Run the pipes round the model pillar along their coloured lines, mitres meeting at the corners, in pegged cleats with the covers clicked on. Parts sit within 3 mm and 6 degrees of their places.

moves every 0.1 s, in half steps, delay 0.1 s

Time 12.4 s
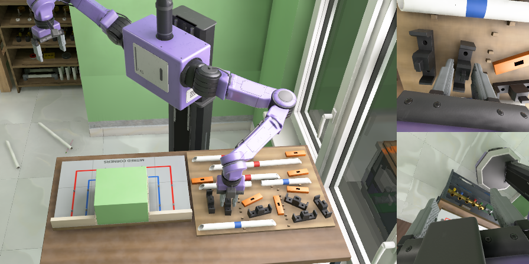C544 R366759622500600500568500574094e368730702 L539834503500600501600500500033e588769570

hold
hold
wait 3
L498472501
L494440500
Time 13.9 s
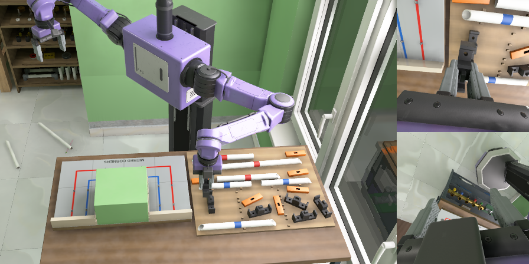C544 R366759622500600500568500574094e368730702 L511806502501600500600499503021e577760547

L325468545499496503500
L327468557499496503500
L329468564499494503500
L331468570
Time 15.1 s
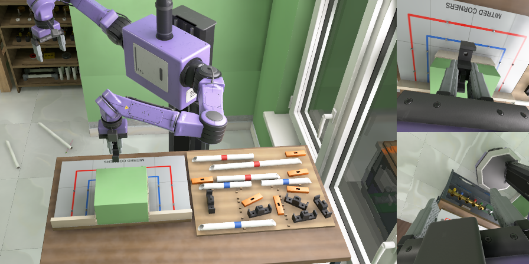C544 R366759622500600500568500574094e368730702 L433796531501600500600499510021e512753517

L447590523
L468596512e473552500
L486596502e492556501
L496596499e496558501
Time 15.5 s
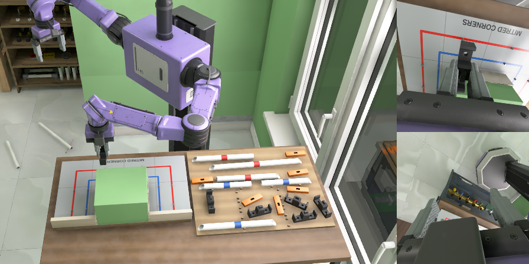C544 R366759622500600500568500574094e368730702 L424810535501600500599499510021e505760518

L499586498
L500574500
L500550500
hold
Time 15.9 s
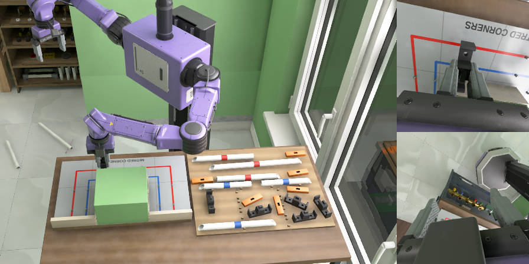C544 R366759622500600500568500574094e368730702 L423824535500600500599500510021e505767518

hold
hold
hold
L503508497503500501500
L503516497
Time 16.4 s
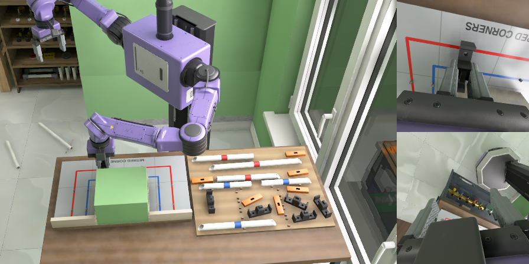C544 R366759622500600500568500574094e368730702 L423826535500600499599500510021e506767518

L503520497
L501520497
L502522499
L500522500
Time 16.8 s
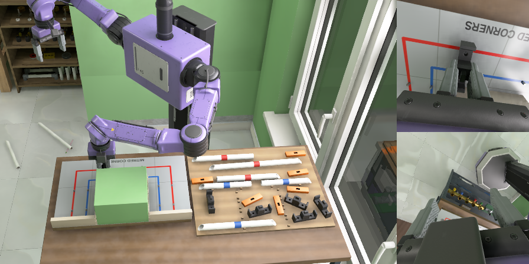C544 R366759622500600500568500574094e368730702 L424828535500600501599500510021e506768518

L500518500
hold
hold
hold
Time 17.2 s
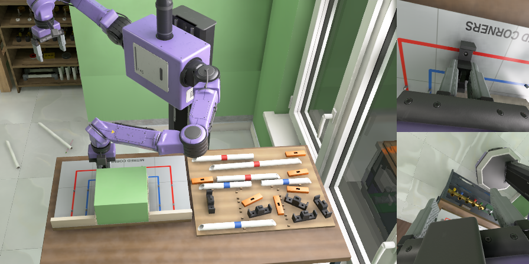C544 R366759622500600500568500574094e368730702 L424831535499600501599501510021e506769518

L502504499500500500512
hold
hold
hold
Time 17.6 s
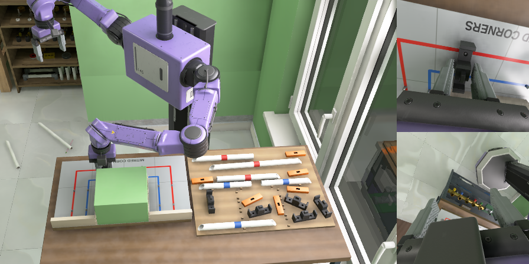C544 R366759622500600500568500574094e368730702 L424832534500600501599500510033e506770518

L500494500e498504501
L500472500e504496499
L504442499e505476496
L517400493500504500500e521454493
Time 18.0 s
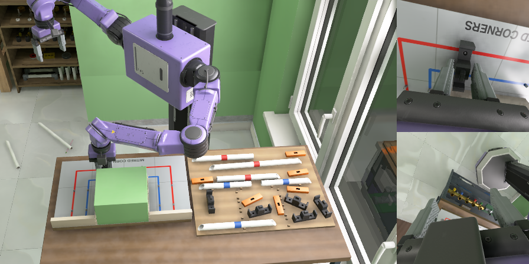C544 R366759622500600500568500574094e368730702 L424828534499600501599501510033e507769518

L537372484500510500500e537436490
L572372469500520500500e571442492
L606390452500528500500e606456496
L636426438499534498500e633476504
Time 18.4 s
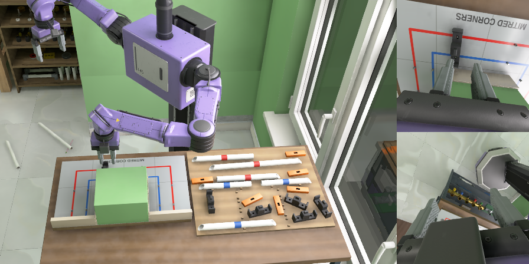C544 R366759622500600500568500574094e368730702 L433809530499600500600501502033e516760517

L654460430499540498500e654494516
L664486427499544498500e661506531
L666498429499546498500e661510546
L669504432501546497500
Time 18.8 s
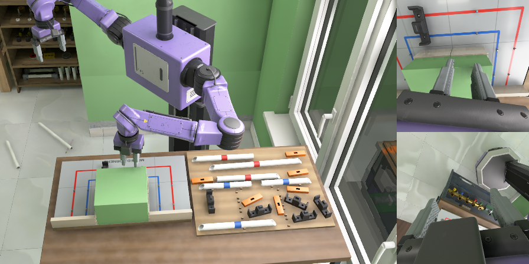C544 R366759622500600500568500574094e368730702 L457804519499600500598501479033e541760520

L671506436499548498500
L674508439499548498500
L675508443499550498500
L677508448499550498500
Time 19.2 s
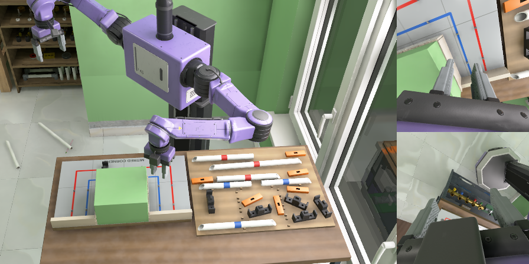C544 R366759622500600500568500574094e368730702 L484805509499600500589501455033e565760533

L676508453499552498500
L678508459499552498500e586494611
L679508462499550498500
L681508468499550498500
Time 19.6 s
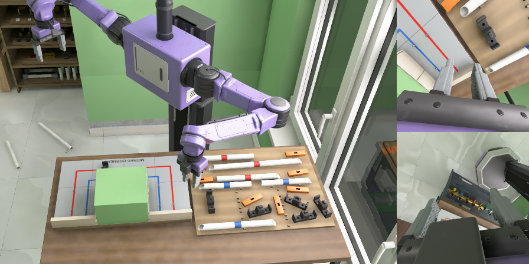C544 R366759622500600500568500574094e368730702 L508806503499600500575501434033e577760547

L683508474499548498500
L684508478499548498500
L683508482499546498500
L680514485499544498500
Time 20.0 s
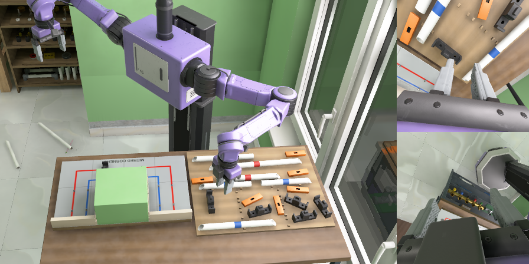C544 R366759622500600500568500574094e368730702 L541807498499600500553501415033e587762567

L668526487499542498500
L640552491499536498500
L607578493499526498500e501550531
L566588496499516498500e498548520
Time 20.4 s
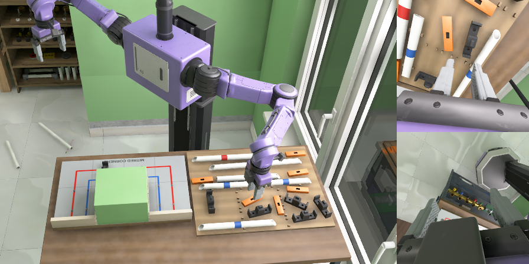C544 R366759622500600500568500574094e368730702 L564813496499600500534501406033e589768576

L535582497e497538509
L513556500499504498500e497524505
L504530501
hold
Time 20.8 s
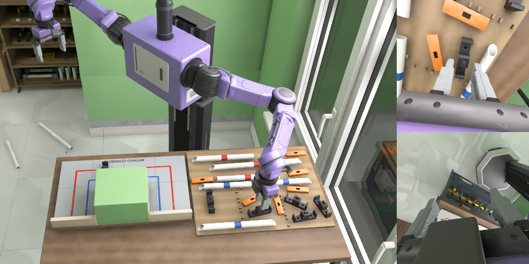C544 R366759622500600500568500574094e368730702 L568824496500600500531500405033e589773577

hold
hold
L499520498
L497540499
L497554497500502500500
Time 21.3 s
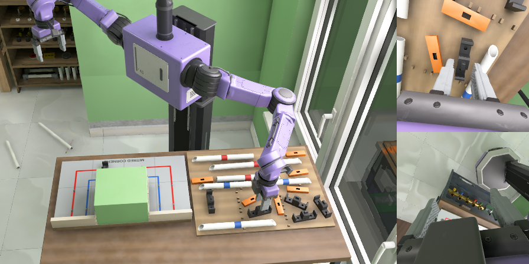C544 R366759622500600500568500574094e368730702 L568825496500600500531500405033e589773577

L497554497
L497538499
hold
hold
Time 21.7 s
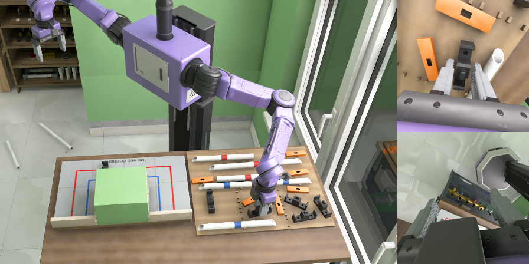C544 R366759622500600500568500574094e368730702 L568833495500600500530500405033e588775577

L500502500500500500467
L500500500
hold
hold
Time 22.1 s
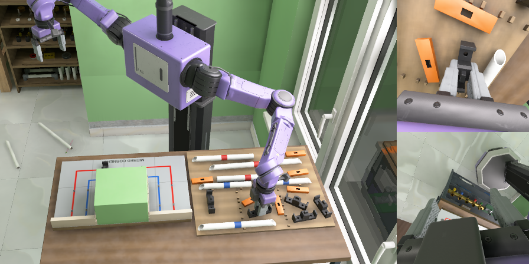C544 R366759622500600500568500574094e368730702 L568834495500600500530500405021e588776577

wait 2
L494476500
L482454502
L438442503500504500500e500484485
L393448507500508500500
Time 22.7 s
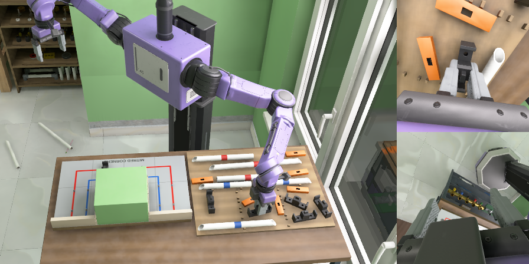C544 R366759622500600500568500574094e368730702 L566830495500600500530500405021e588774576

L356456508500510500500
L339462509500512500500
L333464509500512500500
L331466509500512500500
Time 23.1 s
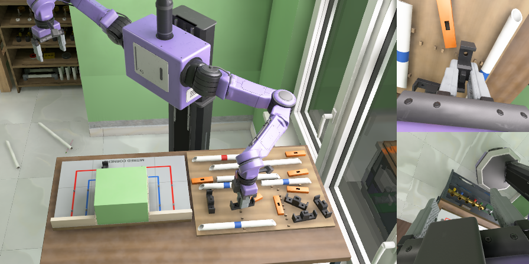C544 R366759622500600500568500574094e368730702 L545823496500600500525499403021e587769567

L329466510500512500500
L329466510501512502500
L329464510501512502500
L332466511501512502500
